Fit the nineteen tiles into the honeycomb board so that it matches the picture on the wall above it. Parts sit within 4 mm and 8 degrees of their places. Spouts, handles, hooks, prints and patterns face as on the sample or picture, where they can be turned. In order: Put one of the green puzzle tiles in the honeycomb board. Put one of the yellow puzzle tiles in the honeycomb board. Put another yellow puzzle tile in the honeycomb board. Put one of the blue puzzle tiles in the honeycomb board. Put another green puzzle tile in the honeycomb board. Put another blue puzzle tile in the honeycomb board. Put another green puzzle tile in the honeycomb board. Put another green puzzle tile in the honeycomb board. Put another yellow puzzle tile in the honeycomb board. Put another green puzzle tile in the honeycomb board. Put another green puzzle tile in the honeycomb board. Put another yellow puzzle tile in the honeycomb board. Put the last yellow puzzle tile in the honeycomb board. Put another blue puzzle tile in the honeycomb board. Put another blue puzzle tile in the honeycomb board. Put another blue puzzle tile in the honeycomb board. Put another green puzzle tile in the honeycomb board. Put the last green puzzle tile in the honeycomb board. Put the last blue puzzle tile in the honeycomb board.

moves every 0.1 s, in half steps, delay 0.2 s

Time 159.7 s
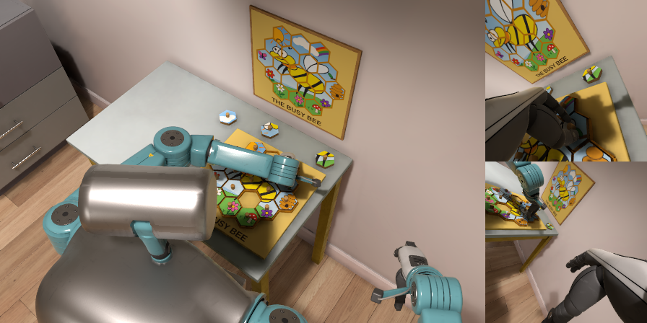C553 R574730337500600500524500597096t515488623i521606624m504606625e553681243 L520768430500600500493500400009t515470624i516436625m507457568e447711416

L500474500
L500470500m500500502
L500468500
L500470500
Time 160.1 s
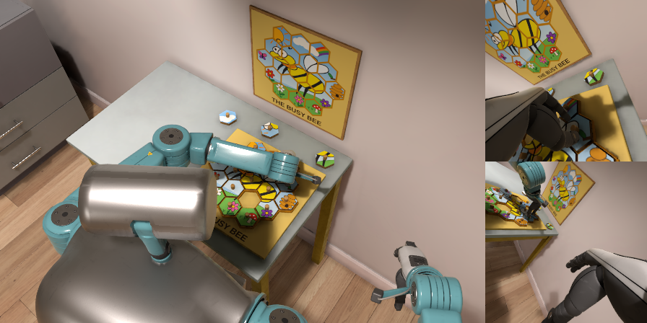C553 R574730337500600500524500597096t515488623i521606624m504606625e553681243 L520762430500600500493500400012t515472624i516434625m507457574e447709417

L500480500i499500500
L500492500
hold
L500498500
